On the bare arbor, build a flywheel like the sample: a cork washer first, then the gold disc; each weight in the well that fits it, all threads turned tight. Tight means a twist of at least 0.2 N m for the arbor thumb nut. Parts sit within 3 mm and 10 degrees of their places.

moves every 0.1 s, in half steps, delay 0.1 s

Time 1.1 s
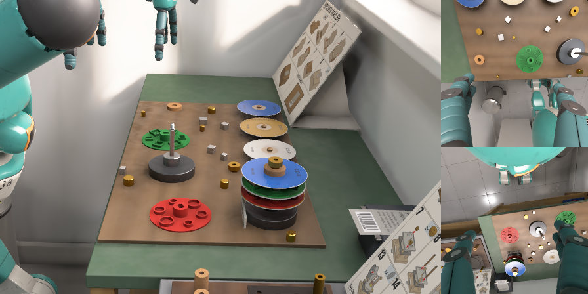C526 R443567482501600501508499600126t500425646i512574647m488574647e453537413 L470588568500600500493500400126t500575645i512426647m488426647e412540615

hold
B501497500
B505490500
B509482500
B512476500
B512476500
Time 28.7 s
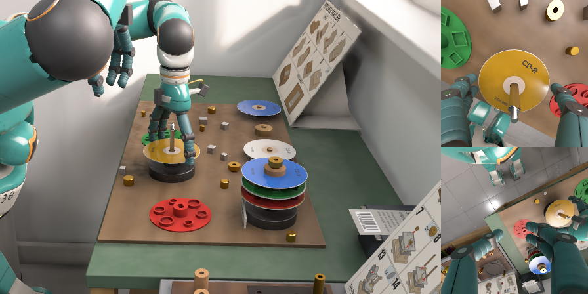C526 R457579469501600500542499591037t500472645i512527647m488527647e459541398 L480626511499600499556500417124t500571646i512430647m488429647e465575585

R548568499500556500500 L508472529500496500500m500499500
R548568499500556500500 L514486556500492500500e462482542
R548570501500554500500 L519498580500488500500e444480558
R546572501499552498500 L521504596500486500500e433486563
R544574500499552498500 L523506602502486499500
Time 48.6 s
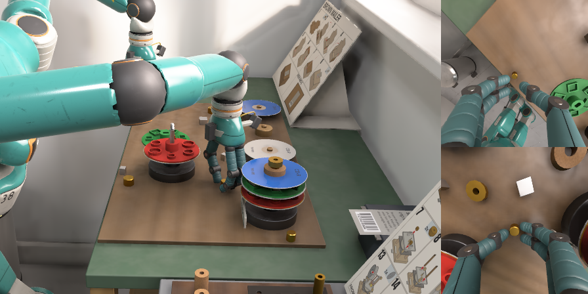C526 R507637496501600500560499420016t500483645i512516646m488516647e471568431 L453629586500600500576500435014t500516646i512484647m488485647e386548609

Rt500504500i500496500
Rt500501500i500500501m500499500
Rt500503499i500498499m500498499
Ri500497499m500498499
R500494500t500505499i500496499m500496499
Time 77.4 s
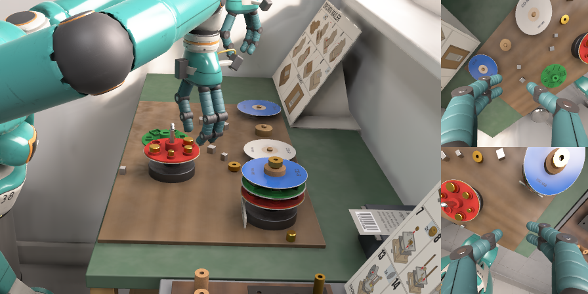C526 R496598472500600500563500422040t500471645i512528647m488528646e464547405 L514589574500600500429500430040t500529645i512472647m488472647e448557597

R579466508499454498500
R564472507499462498500
R547480503499474498500
R530486502499484498500
R515494500499492498500
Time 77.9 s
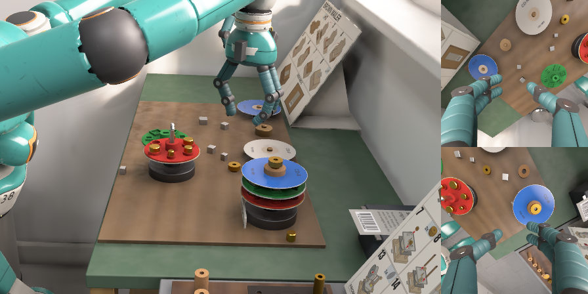C526 R515589473500600500587500451040t500471645i512528647m488528646e466549419 L514589574500600500429500430040t500529645i512472647m488472647e448557597

hold
R500500500
hold
R498500501t500504500i500496500m500496500 L501502498t500504500i500496499m500496500
R487506504500506500500t500505500i500495500 L505510490500496500500t500512500i500488499m500487500
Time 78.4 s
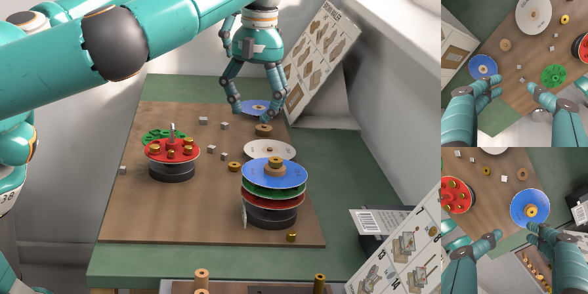C526 R517589473501600500589499454040t500471645i512528647m488528646e466549421 L514589574500600500429500430040t500529645i512472647m488472647e448557597

R473514506500512500500i500495500m500496500e498494478 L512522476500494500500t500520500i500480500m500480500
R453526511500522500500t500505500i500495500m500496500 L521538458500488500500t500525500i500475500m500474500
R434534515500530500500t500504500i500496500m500496500 L529552442500484500500t500525500i500473500m500473500
R420542517501538502500t500501500i500499500m500499500 L534564430500480500500t500529499i500472499m500472499
R412544519501542502500t500504499i500496499m500497499 L537568425500480500500t500519499
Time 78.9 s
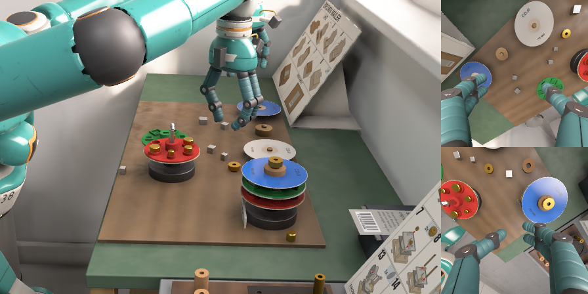C526 R505595476501600499579499439026t500478645i512521647m488522646e466548415 L519598563500600500436500423100t500559646i512442647m488441647e452559594

R408546520501542502500t500501500i500499500m500498500 L537572427500480500500t500512499m500489499
R408548520500542500500t500503500i500498500e495494483 L535574427500478500500i500497500e542522459
R412552519500542500500t500504499i500497499m500497500e495492491 L536576429499480498500e540522457
R412554521501542502500t500499500i500500501m500499500 L535572432499482498500
R414558520501542502500i500501500 L530564444500484500500
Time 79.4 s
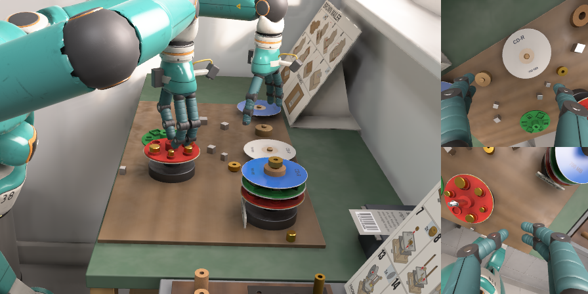C526 R479609482501600500547499412019t500482645i512518646m488519646e465547409 L530620542500600500453500412126t500575645i512426646m488426646e466567581

R416560520500540500500 L524550454500486500500
R420558517500538500500 L516536468499490498500
R424554518500536500500 L509522481499494498500
R434546515500532500500e502498529 L504510491
R447538511502526501500e499496525
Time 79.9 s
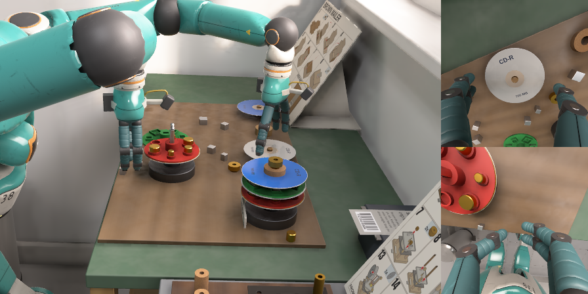C526 R459623487501600500518499402023t500479645i512520646m488519646e466548414 L534629534500600500461500408126t500576645i512426647m488426646e471571575

R465526508502518501500e499498519 L500500500
R478516504500510500500e502504514
R490506503500506500500e502504506
Re501502502
R500500500
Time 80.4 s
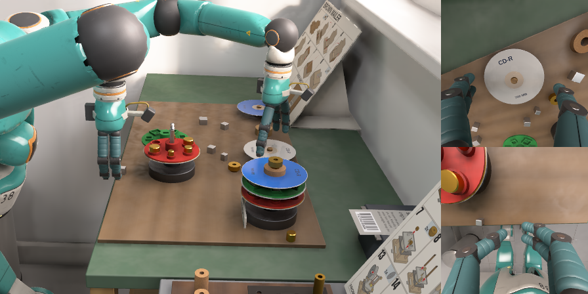C526 R452628489501600500505500400023t500479645i512520646m488519646e466548419 L534629534500600500461500408126t500576645i512426647m488426646e471572575

hold
L498500501
L489490499
L479476500
L465456500500498500500
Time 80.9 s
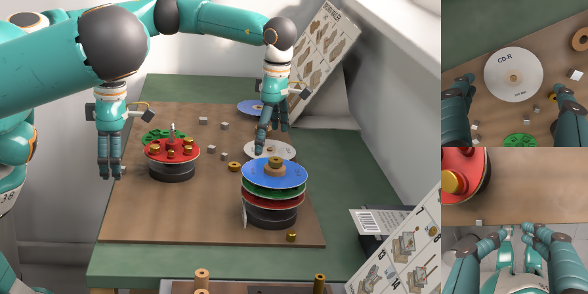C526 R452628489501600501505501400023t500479645i512520646m488519646e466548418 L532626534500600500461500408126t500576645i512426647m488426646e470570576

L449442498
L437430497500498500500
L431424499
L429424500499498502500
L427426498499496502500
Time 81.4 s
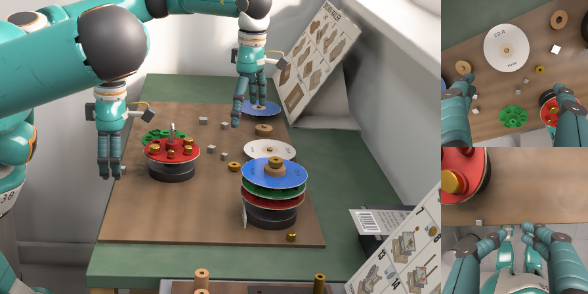C526 R452628489501600501505501400023t500479645i512520646m488519646e466548418 L515608534501600499462500407126t500576645i512426647m488426646e462562585

L427428498
L430432497501498502500e470466519
L441442496
L451454497501498502500
L466470499
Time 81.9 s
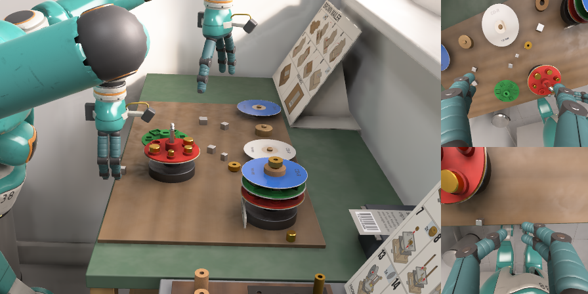C526 R452628489501600501505501400023t500479645i512520646m488519646e466548418 L498591533500600499465500406126t500576645i512426647m488426646e455554590

L480482502
L492492500
L498496499
hold
hold
